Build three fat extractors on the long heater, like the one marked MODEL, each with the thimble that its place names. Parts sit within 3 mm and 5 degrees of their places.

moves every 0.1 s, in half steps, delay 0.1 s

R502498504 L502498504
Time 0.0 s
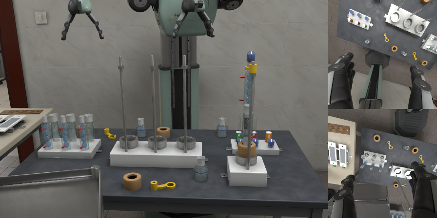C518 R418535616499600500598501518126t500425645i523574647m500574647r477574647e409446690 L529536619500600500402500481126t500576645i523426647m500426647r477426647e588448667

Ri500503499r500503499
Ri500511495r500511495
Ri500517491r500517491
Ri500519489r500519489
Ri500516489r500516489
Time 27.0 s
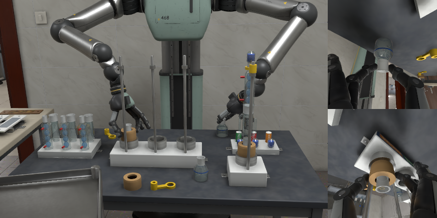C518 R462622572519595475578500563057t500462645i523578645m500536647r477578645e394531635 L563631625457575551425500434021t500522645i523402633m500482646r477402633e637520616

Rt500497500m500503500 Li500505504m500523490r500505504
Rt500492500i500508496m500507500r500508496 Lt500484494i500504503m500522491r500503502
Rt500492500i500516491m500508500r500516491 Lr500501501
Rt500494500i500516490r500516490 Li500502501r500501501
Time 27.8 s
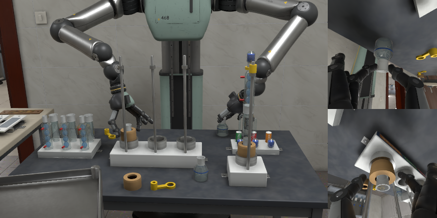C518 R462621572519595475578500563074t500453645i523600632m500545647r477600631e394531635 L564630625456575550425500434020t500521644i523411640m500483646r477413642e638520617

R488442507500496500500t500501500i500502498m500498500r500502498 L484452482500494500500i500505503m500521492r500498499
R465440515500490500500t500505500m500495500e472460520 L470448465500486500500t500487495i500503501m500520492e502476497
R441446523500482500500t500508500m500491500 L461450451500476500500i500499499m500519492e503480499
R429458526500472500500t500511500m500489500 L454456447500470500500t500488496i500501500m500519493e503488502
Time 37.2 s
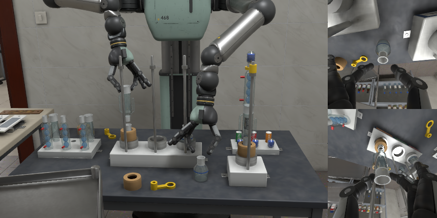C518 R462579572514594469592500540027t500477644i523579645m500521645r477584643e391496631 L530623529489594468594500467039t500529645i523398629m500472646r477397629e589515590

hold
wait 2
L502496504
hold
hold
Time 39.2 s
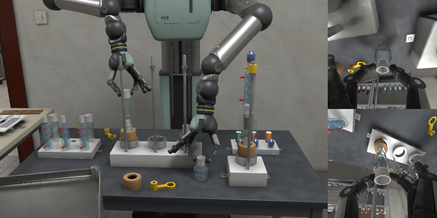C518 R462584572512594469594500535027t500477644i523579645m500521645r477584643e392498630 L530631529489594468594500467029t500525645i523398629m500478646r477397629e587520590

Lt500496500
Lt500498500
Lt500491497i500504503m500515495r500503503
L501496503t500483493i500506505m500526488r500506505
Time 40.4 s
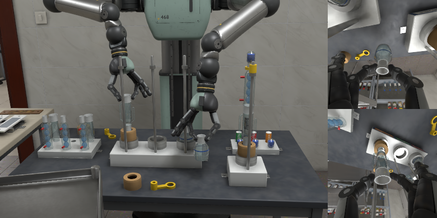C518 R462588571512594468594500535032t500474644i523579645m500524646r477584643e392500630 L530609529489594467594500467019t500520644i523413640m500483646r477411640e592507590

R501490503t500493500i500511494m500507500r500508495 L502390501501502498500r500504502
R501476503t500492500i500515491m500507500r500512492 L502390501501504498500t500490497i500505502m500516494e505436506
R501454503t500495500i500515490r500512491 L501386503500506500500m500515494r500504502
R501434506500498500500i500512491m500502501e499464504 L502388504i500502501r500505502
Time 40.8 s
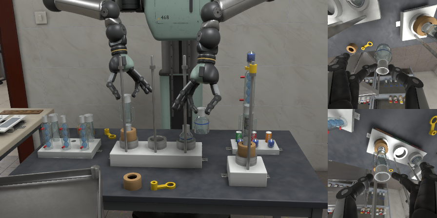C518 R462585572512594468594500535044t500468644i523591638m500530646r477594637e392499630 L530585528488594467593499464020t500520644i523420644m500483646r477415642e596494591

R499412509500490500500t500496501i500509493m500504501r500506495e497454512 L503386502500506500500t500490497i500502501m500514495
R494402513500482500500t500493501m500507501r500504496e489454524 L502388501501508498500r500504502
R488410521500474500500t500490500m500509500 L501390503501508498500t500491497r500503501
R482426526502470501500t500489500m500511500r500502498 L498388503500506500500m500513495
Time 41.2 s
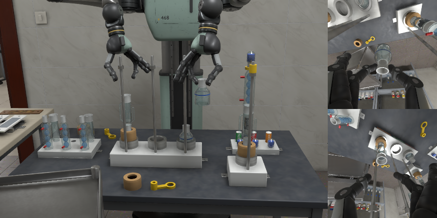C518 R461565573516594469590499544054t500464645i523601630m500535647r477600631e390490634 L530560528487594468592499460020t500520644i523422645m500483646r477421644e598481594

R475452536502468501500t500491500i500501499r500502498 L499390504500506500500
R472474544500466500500 L499388504500508500500t500492497m500512495e483434522
R471498546500464500500 L495390507500508500500m500512496e475422529
R471516546500464500500 L492388509500508500500e467420533
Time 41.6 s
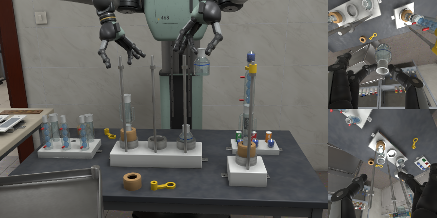C518 R456557581523594474576499565072t500454645i523602629m500544647r477598633e384488644 L530537529485594469589500455020t500520644i523422645m500482646r477423645e597468598

R472528544502464501500r500503498 L488390514501508498500e463428533
R473534540500464500500 L483392518501508498500e458432537
R477538537500464500500r500504496 L474396524500508500500e454436539
R477540537500464500500 L466402532500506500500e452440542
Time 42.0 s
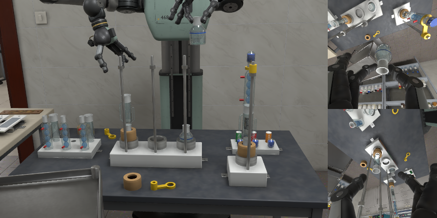C518 R450564590529594482556499583073t500454645i523602629m500545647r477600631e378492654 L526513532483594470586500449020t500520644i523422645m500482646r477423645e591452606

R478536536500464500500 L455414544500506500500e451450539
R478538536500464500500 L446424555500508500500e452458535
R478540536499464502500 L442434564500508500500e456458540
R476538535499464502500 L444440568500508500500e459462542
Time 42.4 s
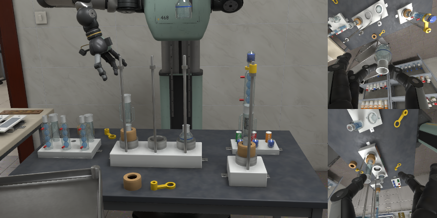C518 R444572598533594490531499595073t500454645i523602629m500545647r477602629e375496661 L514495541481594471583500445020t500520644i523422645m500482646r477423645e582440615

R476538535502464501500 L447448570500508500500e465472534
R476538535502464501500 L449456572500506500500e469478527
R477538533500464500500 L455476566500506500500e479484520
R475538534500464500500 L458496561502506501500
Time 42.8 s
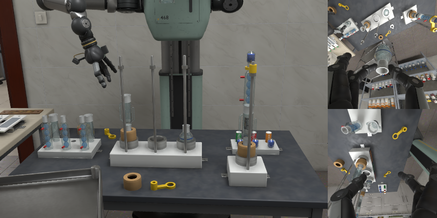C518 R439581606534594500504499600073t500454645i523602629m500545647r477602629e374499665 L502484556480594472580499441020t500520644i523422645m500482646r477423645e575432624

R475538534499464502500 L467526552502506501500
R476538532499464502500 L473554542500506500500
R475538534500464500500 L483582532500508500500
R475536534500466500500 L490596522502508501500
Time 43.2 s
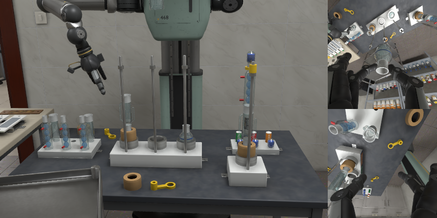C518 R433590613532594509476499597073t500454645i523602629m500545647r477602629e373502667 L494493566479594473578499437020t500520644i523422645m500482646r477423645e575433623

R475538534500466500500 L494606515502508501500
R474536531499464502500 L497606512499508502500
R473536532499464502500 L499606509499508502500
R473536532500464500500 L501606506500508500500
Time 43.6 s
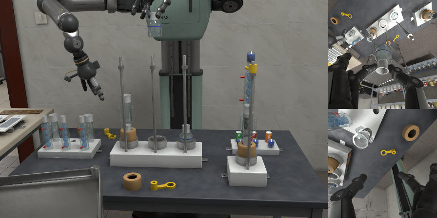C518 R426598620529594517451499587073t500454645i523602629m500545647r477602629e373504668 L492516569477594474574499432020t500520644i523422645m500482646r477423645e580442613

R472536534502464501500 L503608502500508500500
R471536531501464503500 L503608502502508501500e500550461
R471536531500464500500 L503606502502508501500e496548466
R471536531500464500500 L503606502499508502500
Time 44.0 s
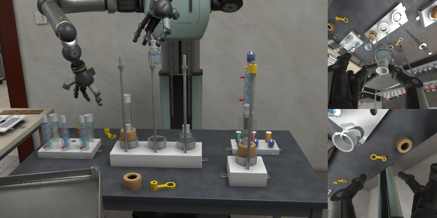C518 R420607627523594525429498571073t500454645i523602629m500545647r477602629e373505667 L492540569476594476570500428020t500520644i523422645m500482646r477423645e580452604

R469540535499464502500e502504494 L503608502499508502500
R466542535499464502500e503502492 L503608502500506500500
R460548541500466500500 L503608502500506500500
R457554546500470500500 L502604501499504502500
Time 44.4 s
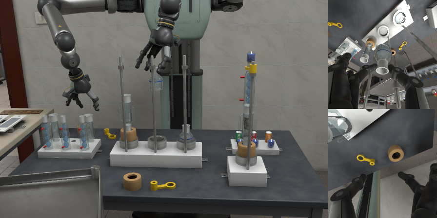C518 R412616634516594531413499549073t500454645i523602629m500545647r477602629e373507666 L492564569475594478566500425020t500520644i523422645m500482646r477423645e578464597

R461558543500476500500 L503604502499504502500
R468554536499484502500 L503598502e484560482
R479546524499492502500 L503590502e479556485
R489538512 L503578502500502500500e482552488
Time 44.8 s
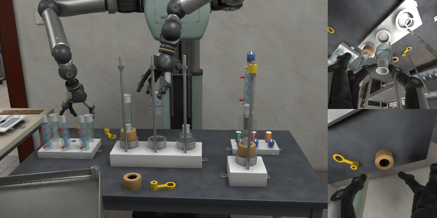C518 R403629643511594533406499534073t500454645i523602629m500545647r477602629e373510668 L492587569474594478564500423020t500520644i523422645m500482646r477423645e575478592

R498528503 L502566501
R502518501 L502556501
R502508504 L503538502
L502526504
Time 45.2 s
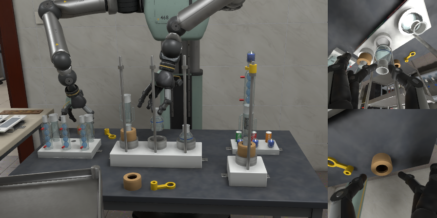C518 R402634644511594533406499534073t500454645i523602629m500545647r477602629e374512666 L492601569474594478563500423020t500520644i523422645m500482646r477423645e572488589

L501518503499500502500
R502498501 L503518502
L503512502
hold
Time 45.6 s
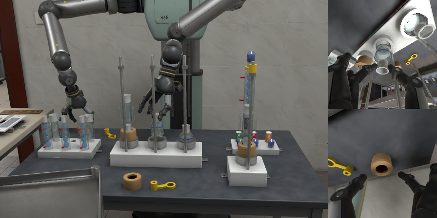C518 R402634644510594533406499534073t500454645i523602629m500545647r477602629e374512666 L492606569474594478563500423020t500520644i523422645m500482646r477423645e572492589

hold
hold
R503512502 L500504500502500501500
R503526502t500501500m500499500 L499510497506500502500
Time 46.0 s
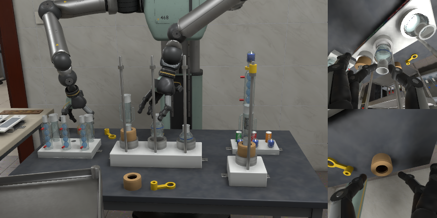C518 R402635644511594533406499534073t500454645i523602629m500545647r477602629e374512666 L492606569473594478563500423020t500520644i523422645m500482646r477423645e572493589

R501532503t500505500m500495500 L501518498
R500530500t500508500m500492500 L503524499
R502522501t500502500m500499500 L502534501
R502510504t500508499i500498502m500488498r500498502 L501540503t500494498m500510496
